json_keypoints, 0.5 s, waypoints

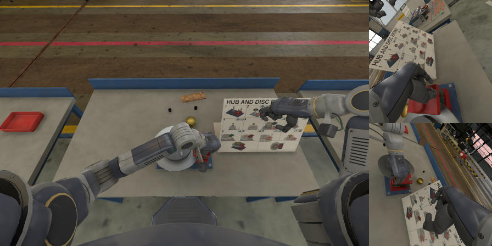R 380 -310 313, 0 0 -100, 70 71 0, 16, tips 17 25 107, 17 69 108, 6 43 74, -10 40 66, -21 39 60. L 338 -107 143, 0 0 -100, -35 94 0, 9, tips 15 -30 125, 15 -64 126, 6 -44 74, -10 -40 66, -21 -39 59. Base. Head 0 57. Camera 101 -2 756, 54 0 -84, 0 -100 0
{"right": {"points": [379.4, -309.8, 433.0, 367.3, -323.1, 313.0, 392.7, -297.2, 313.0], "thumb": [16.9, 24.6, 106.5], "index": [17.0, 68.7, 107.9], "middle": [6.4, 43.1, 73.9], "ring": [-9.7, 40.3, 66.3], "little": [-21.0, 39.4, 59.8]}, "left": {"points": [337.5, -107.5, 263.3, 332.9, -93.8, 143.3, 343.1, -121.0, 143.3], "thumb": [15.0, -29.9, 124.5], "index": [15.0, -64.1, 125.8], "middle": [5.9, -44.0, 74.5], "ring": [-9.7, -39.9, 65.9], "little": [-21.2, -39.3, 59.4]}, "base": [0.0, 0.0, 0.000], "head": [0.002, 0.999]}

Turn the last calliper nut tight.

{"right": {"points": [382.1, -308.8, 432.3, 369.7, -322.2, 312.3, 395.2, -296.2, 312.3], "thumb": [16.9, 24.0, 106.6], "index": [17.3, 69.0, 107.6], "middle": [6.4, 43.5, 73.3], "little": [-21.7, 39.5, 59.3]}, "left": {"points": [348.0, -88.7, 262.6, 343.1, -75.2, 142.6, 353.3, -102.4, 142.6], "thumb": [14.2, -29.3, 123.9], "index": [14.7, -63.5, 125.7], "middle": [5.8, -44.0, 74.6], "ring": [-10.5, -40.2, 65.4], "little": [-20.9, -39.3, 59.5]}, "base": [0.0, 0.1, 0.000]}
